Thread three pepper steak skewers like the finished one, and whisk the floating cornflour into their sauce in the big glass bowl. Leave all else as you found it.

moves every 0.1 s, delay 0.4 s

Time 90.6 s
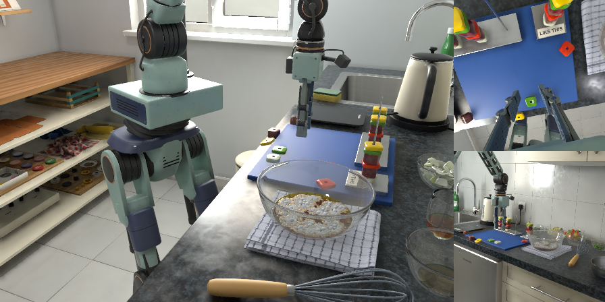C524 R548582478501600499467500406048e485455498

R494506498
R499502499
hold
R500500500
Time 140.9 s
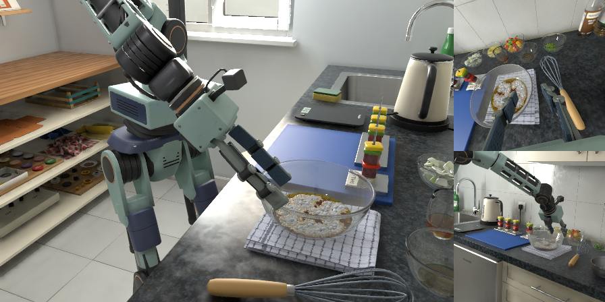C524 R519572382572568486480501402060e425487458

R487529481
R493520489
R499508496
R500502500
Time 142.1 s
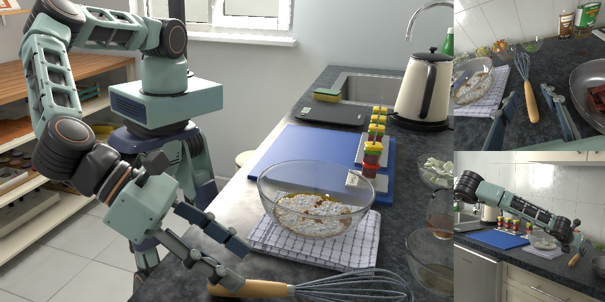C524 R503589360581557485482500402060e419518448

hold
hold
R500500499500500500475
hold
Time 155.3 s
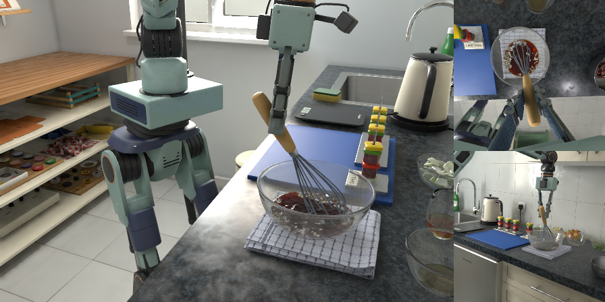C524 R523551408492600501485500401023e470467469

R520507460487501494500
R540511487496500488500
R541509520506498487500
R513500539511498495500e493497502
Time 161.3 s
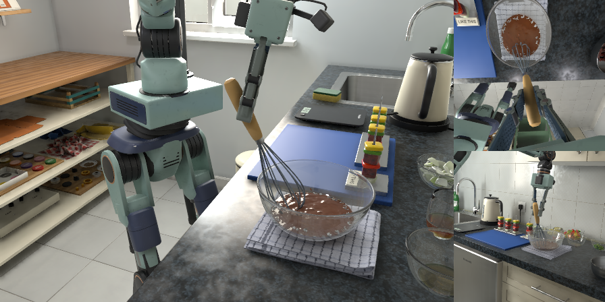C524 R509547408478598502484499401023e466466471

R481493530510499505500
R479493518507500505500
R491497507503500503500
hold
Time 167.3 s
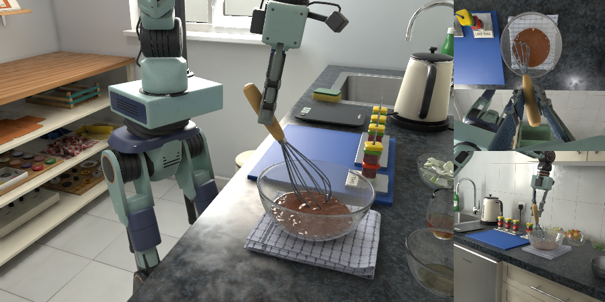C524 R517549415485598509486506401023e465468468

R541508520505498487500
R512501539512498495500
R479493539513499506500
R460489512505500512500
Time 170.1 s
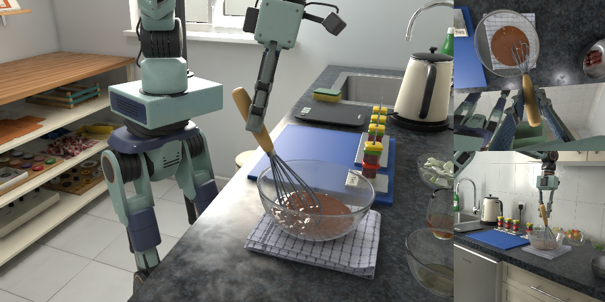C524 R516550401483598495484492402023e466469467

R492497507503500503500e499500500
Re501501498
hold
hold
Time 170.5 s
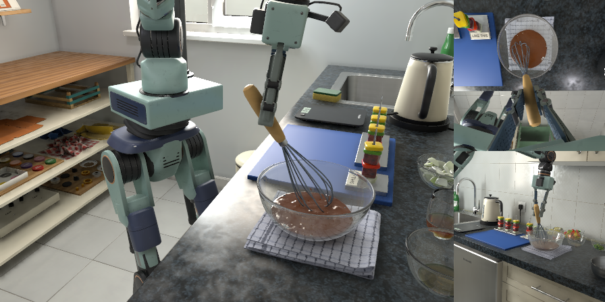C524 R518549413486599507485505401023e465469467

hold
hold
hold
hold
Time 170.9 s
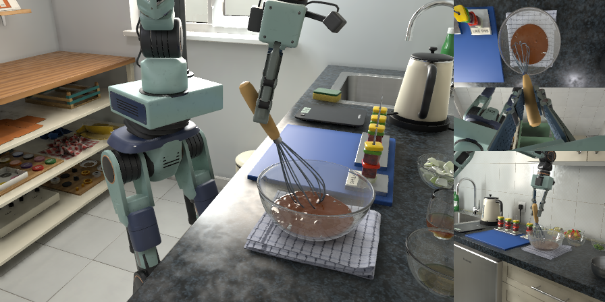C524 R517549414485598508485506401023e464469467

hold
hold
hold
hold
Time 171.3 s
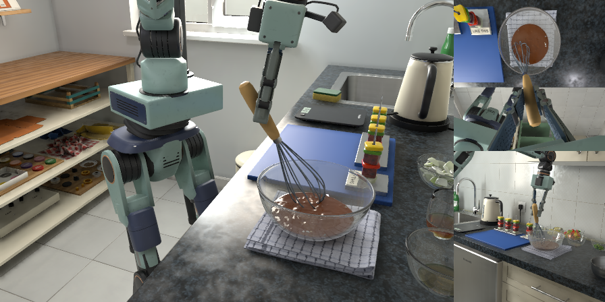C524 R517549414485598508485506401023e464469467

hold
hold
hold
hold
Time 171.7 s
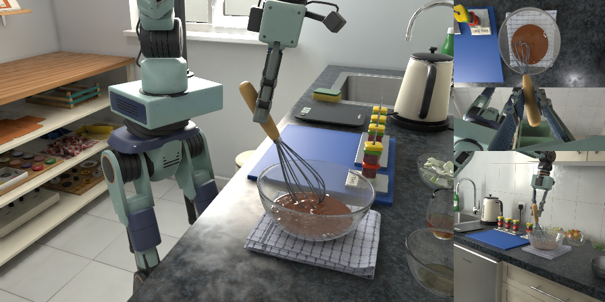C524 R517549414485598508485506401023e464469467

hold
hold
hold
hold
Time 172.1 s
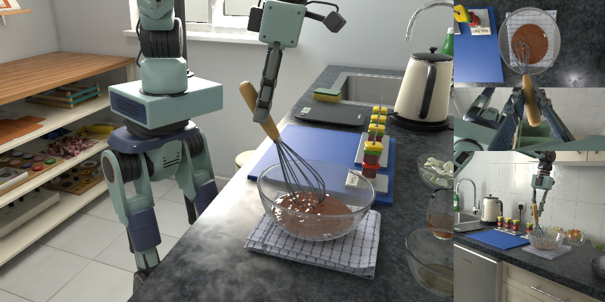C524 R517549414485598508485506401023e464469467

hold
hold
hold
hold
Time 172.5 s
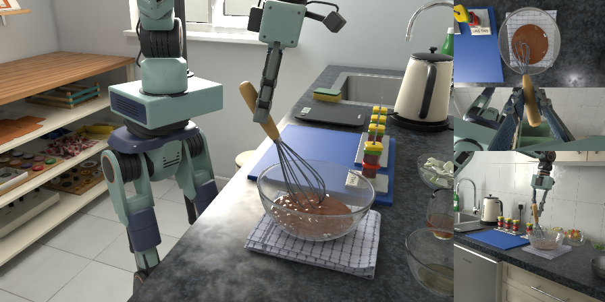C524 R517549414485598508485506401023e464469467

hold
hold
hold
hold
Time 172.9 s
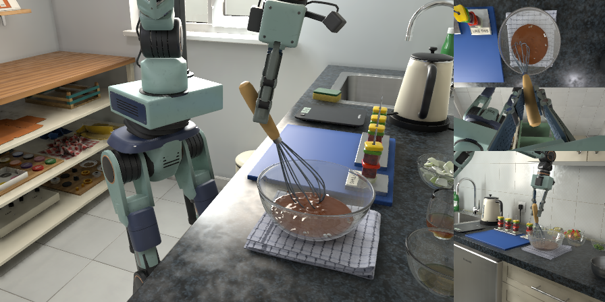C524 R517549414485598508485506401023e464469467

hold
hold
hold
hold
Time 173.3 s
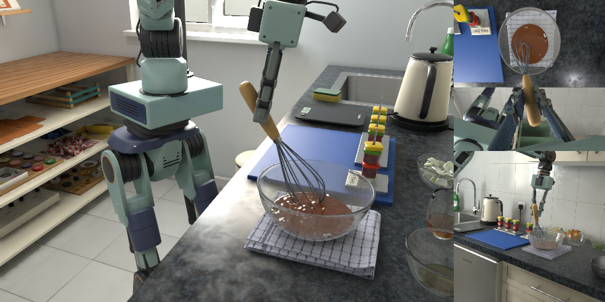C524 R517549414485598508485506401023e464469467

hold
hold
hold
hold
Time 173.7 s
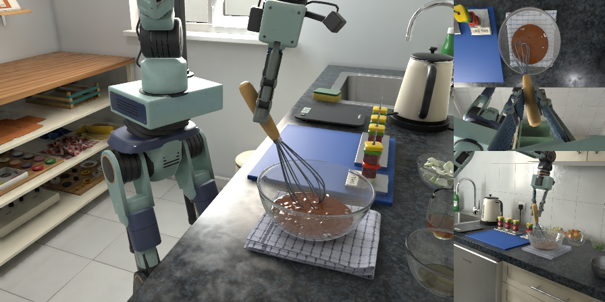C524 R517549414485598508485506401023e464469467

hold
hold
hold
hold
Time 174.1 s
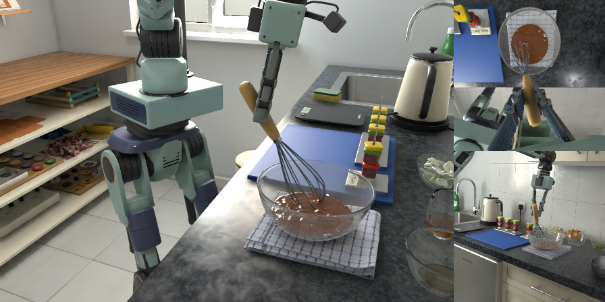C524 R517549414485598508485506401023e464469467

hold
hold
hold
hold
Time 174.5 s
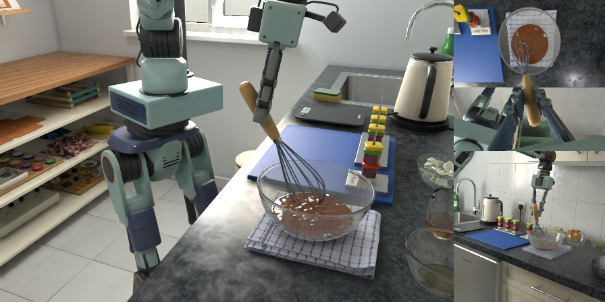C524 R517549414485598508485506401023e464469467

hold
hold
hold
hold
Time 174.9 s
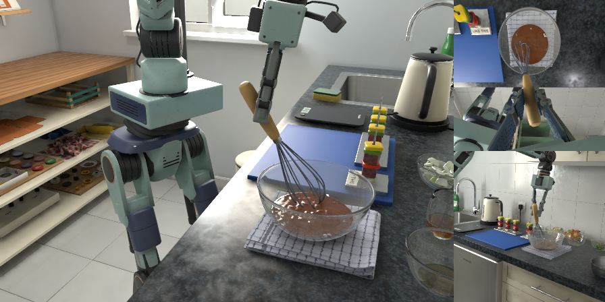C524 R517549414485598508485506401023e464469467

hold
hold
hold
hold
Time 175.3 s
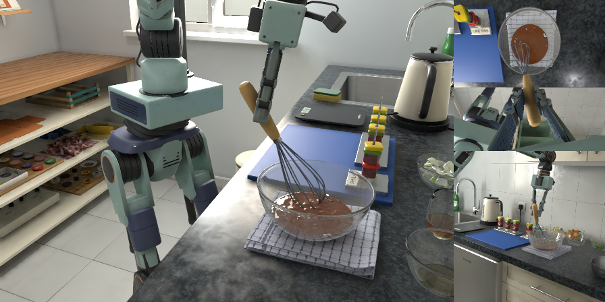C524 R517549414485598508485506401023e464469467

hold
hold
hold
hold
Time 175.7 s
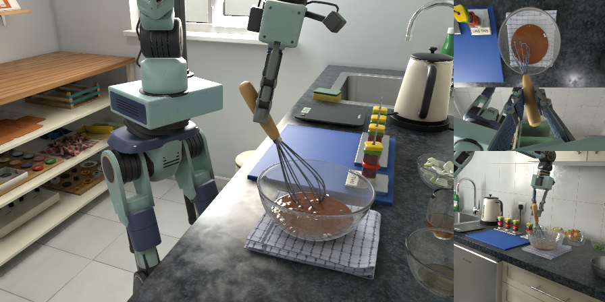C524 R517549414485598508485506401023e464469467

hold
hold
hold
R482496491497500507500
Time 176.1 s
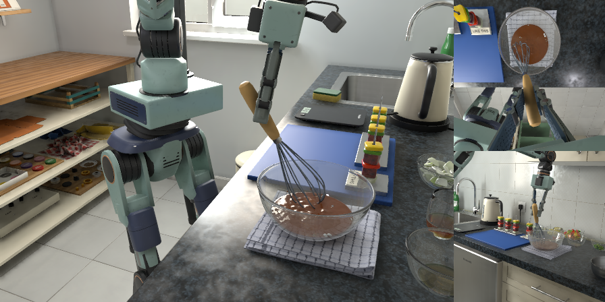C524 R517549414485598508485506401023e464469467

R470494480494500512500
R490499467490500505500
R519507463488500495500
R538511489495500488500
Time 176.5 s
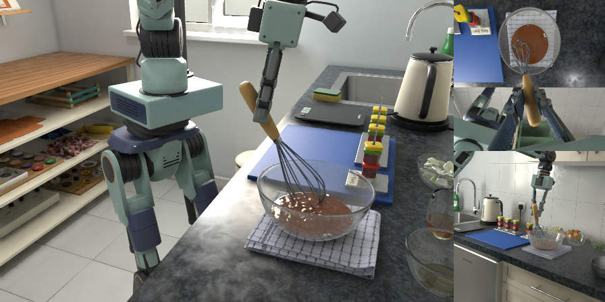C524 R516549413483598508485505401023e464469467

R541509521505499487500
R512499539512499495500e493499500
R479492539514499506500e490496503
R460489512505500512500
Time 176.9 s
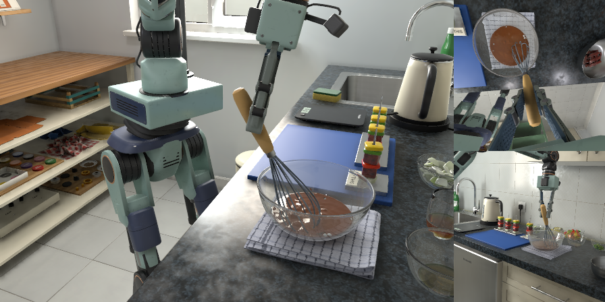C524 R516550401481598496484492402023e467470466

R460491481494500513500
R489499462488500505500
R521507461487501494500
R541511487495500487500
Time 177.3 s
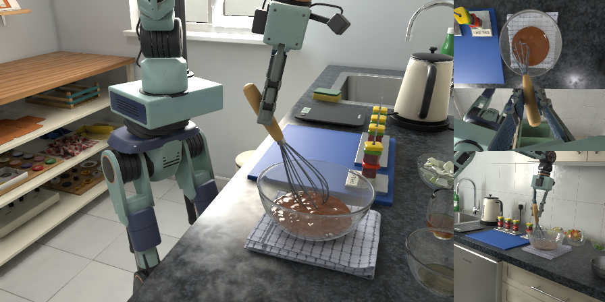C524 R517549414483598509486507401023e465470466

R541509520506499486500e497505495
R512500539512498496500e493500500
R480493540513498506500e492494505
R461489512505500512500e496493506
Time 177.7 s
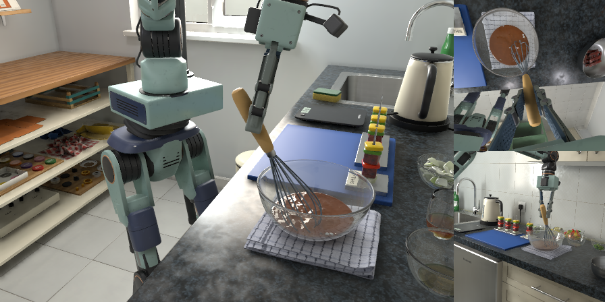C524 R516550401481598495484492402023e467470466

R460490480494501513500e501497503
R489499462488501504500
R520507461487501494500
R540510489495500488500
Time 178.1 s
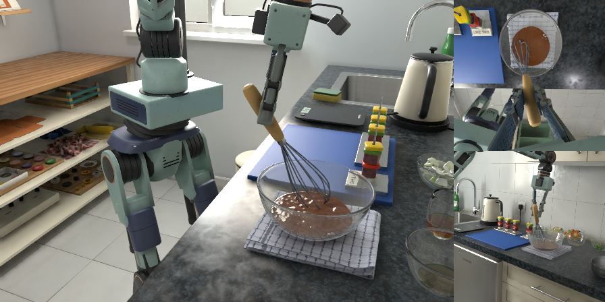C524 R517549415483598509486506401023e465470466

R541508520506499487500
R512500539512498495500
R480493540513498506500e491495504
R460489512505499512500
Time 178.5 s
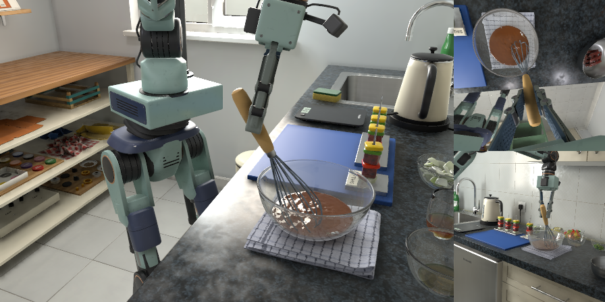C524 R516550401481598495484492402023e466471465

R459490480495501514500
R488499462488502505500
R522507461486500494500
R540510487495499487500
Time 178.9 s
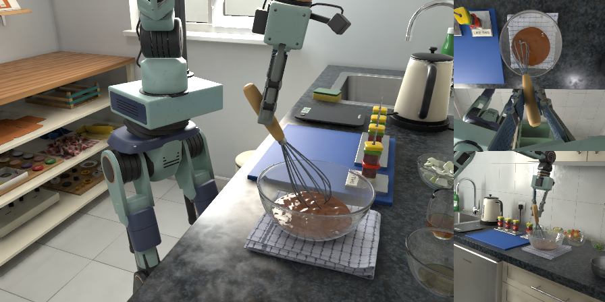C524 R517549415483598509486506401023e465470466

R541509520506499486500
R513501539512499495500e493499500
R480493540513499506500e491495503
R460489511505499512500
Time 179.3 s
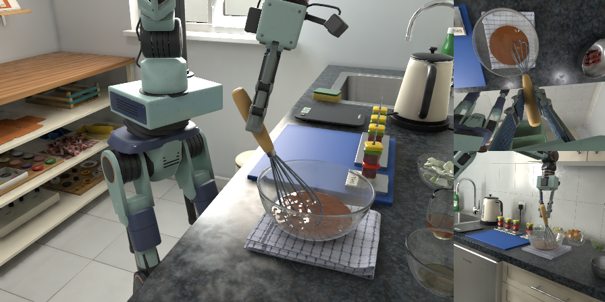C524 R516550401481598495484492402023e467470465

R459490480495500514500
R488499462488501505500
R521507461486501494500
R539510488495500488500
